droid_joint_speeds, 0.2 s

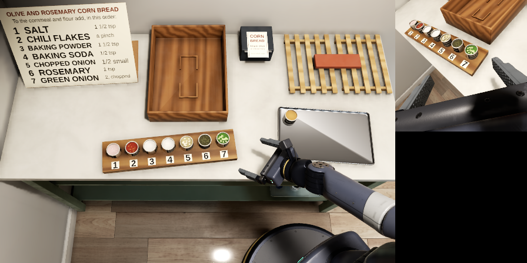R joints 3 15 122 112 19 53, 501 46 163, 75 26 -61, 33 -94 0, 109. Torso joints 512. Base. Camera 319 375 1202, 31 -21 -93, -57 -82 0

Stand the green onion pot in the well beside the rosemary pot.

[0.01, -0.03, 0.02, -0.04, 0.00, 0.04, 0.01, 0.000, 0.000, 0.000, 0.00]
